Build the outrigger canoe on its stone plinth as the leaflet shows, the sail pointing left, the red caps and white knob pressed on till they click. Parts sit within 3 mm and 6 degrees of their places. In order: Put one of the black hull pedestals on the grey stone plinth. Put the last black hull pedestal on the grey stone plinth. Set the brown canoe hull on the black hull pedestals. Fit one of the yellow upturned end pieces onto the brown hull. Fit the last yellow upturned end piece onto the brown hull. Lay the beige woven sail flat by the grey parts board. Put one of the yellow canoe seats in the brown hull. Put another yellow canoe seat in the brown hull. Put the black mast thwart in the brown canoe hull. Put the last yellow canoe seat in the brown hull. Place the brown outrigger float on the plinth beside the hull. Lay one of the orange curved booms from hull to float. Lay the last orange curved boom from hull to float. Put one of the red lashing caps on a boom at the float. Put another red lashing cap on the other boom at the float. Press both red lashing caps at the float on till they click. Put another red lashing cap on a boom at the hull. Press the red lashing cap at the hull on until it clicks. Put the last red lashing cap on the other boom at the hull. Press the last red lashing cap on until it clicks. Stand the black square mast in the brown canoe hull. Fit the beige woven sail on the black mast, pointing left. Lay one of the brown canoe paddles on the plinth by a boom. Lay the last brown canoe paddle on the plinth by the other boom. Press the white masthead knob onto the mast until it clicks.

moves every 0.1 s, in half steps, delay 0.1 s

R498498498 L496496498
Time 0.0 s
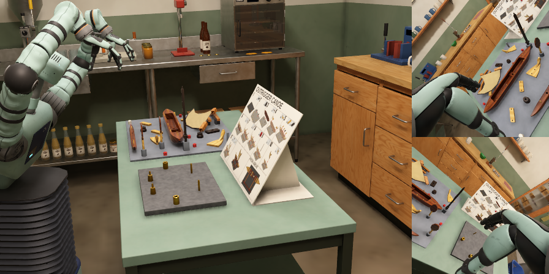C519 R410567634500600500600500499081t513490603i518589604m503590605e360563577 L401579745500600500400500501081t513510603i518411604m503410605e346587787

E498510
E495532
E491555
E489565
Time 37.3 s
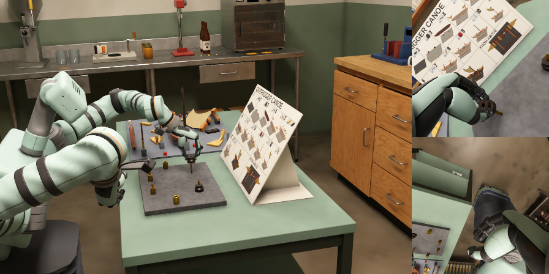C519 R451601467512520597459590486020t513523605i520555605m505556605e386596422 L480639602504600502402504480014t513475604i520450606m505446605e412602658

hold
hold
L497500503498498499500
L496502505498498501500
L497504503
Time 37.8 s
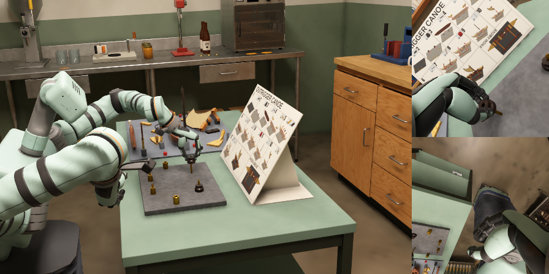C519 R451601467512520597459590486020t513523605i520555605m505556605e386596422 L480640602504600502402504479014t513475604i520450606m505446605e412603658

L498506501
L498506501
L498506501
L498510501
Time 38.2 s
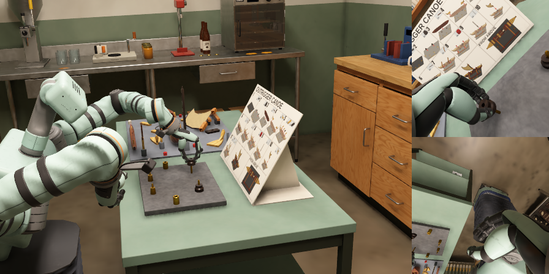C519 R451601467512520597459590486020t513523605i520555605m505556605e386596422 L480642602503600501402503479014t513475604i520450606m505446605e412604658

L498514501
L498518501
L498520501498500499500
L498516501
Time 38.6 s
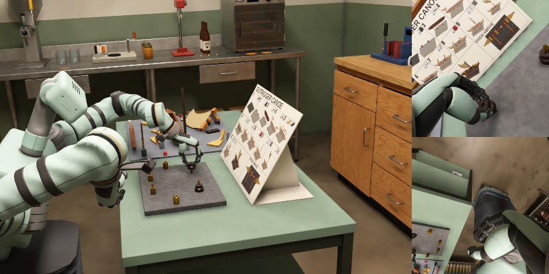C519 R451601467512520597459590486020t513523605i520555605m505556605e386596422 L480646602503600501402503479014t513475604i520450606m505446605e413605659

L498512501
L498510501
L498508501
L498504501
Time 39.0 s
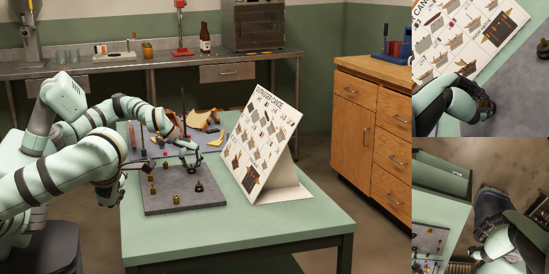C519 R451601467512520597459590486020t513523605i520555605m505556605e386596422 L480649602503600501402503479014t513475604i520450606m505446605e413607659

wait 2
Lt500497499i499502499m500501499
Lt500501500i500501500m500501500
Li500499500m500499500
Lt500501500i500498500m500498500
Lt500502500i500497500m500497500
Lt500503500i500497500m500497500
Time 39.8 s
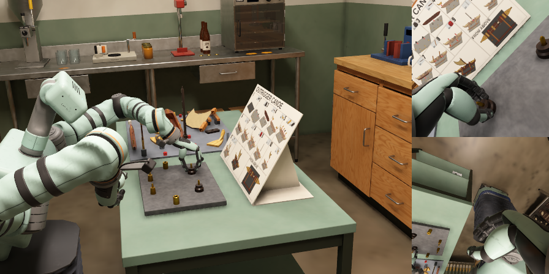C519 R451601467512520597459590486020t513523605i520555605m505556605e386596422 L480650602503600501402503479018t513477605i520447606m505445605e413608659

Lt500508500i500490500m500493501
Lt500506500i500492500m500495501
hold
Lt500501500
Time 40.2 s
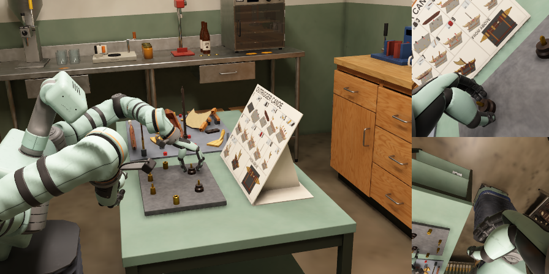C519 R451601467512520597459590486020t513523605i520555605m505556605e386596422 L480650602503600501402503479031t513483605i520439606m505439605e413608659

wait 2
L498488501
L498474501
L496452501t500504500i500495500m500495500
L493428504t500510500i500490500m500489500
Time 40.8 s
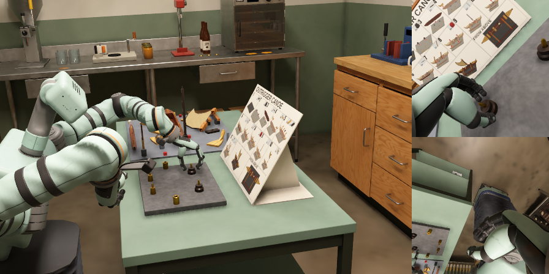C519 R451601467512520597459590486020t513523605i520555605m505556605e386596422 L480647602503600500402503479032t512483605i520438606m505439606e413607659

L485412510t500515500i500485500m500485500
L473406519t500516500i500485500m500484500
L460408528
L449418539501500502500
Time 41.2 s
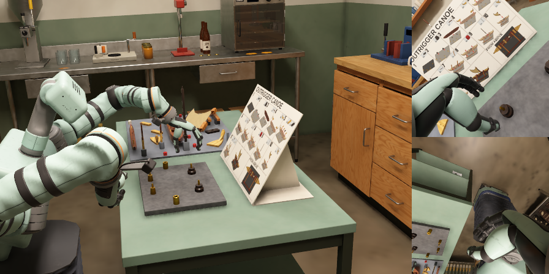C519 R451601467512520597459590486020t513523605i520555605m505556605e386596422 L476627605504600500402504479066t512500605i520421606m505421606e406596661

L440430549
L436442560
L436454569
L437462577499500502500
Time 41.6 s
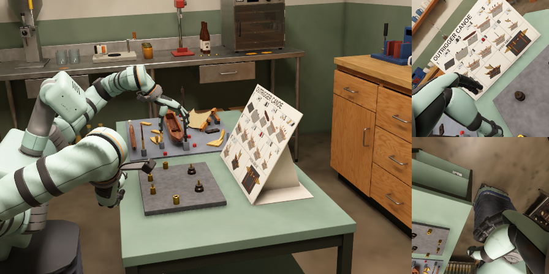C519 R451601467512520597459590486020t513523605i520555605m505556605e386596422 L465615614503600501402503479072t512503605i520419606m505418606e396593666

L440472584
L445480588
L452486592
L457490596
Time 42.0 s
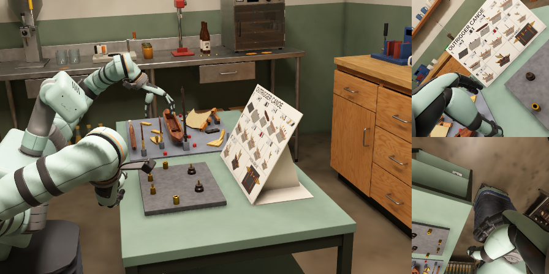C519 R451601467512520597459590486020t513523605i520555605m505556605e386596422 L452608632503600500402503480072t512503605i520419606m505418606e378595674

L460494599501500502500
L467496599
L472498600
L478498602
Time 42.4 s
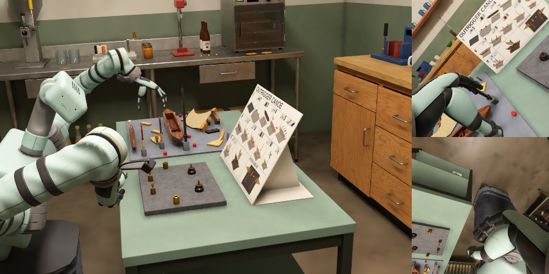C519 R451601467512520597459590486020t513523605i520555605m505556605e386597422 L444607653502600500402502480072t512503605i520419606m505418606e361600677

L485498602
L491498602
L495500601
L501504602502500501500
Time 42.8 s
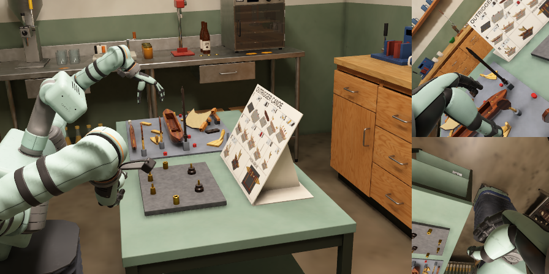C519 R451601467512520597459590486020t513523605i520555605m505556605e386597422 L440607676502600500402502480072t512503605i520419606m505418606e353601677

L508508600
L515512598502500501500
L522518596
L529524594
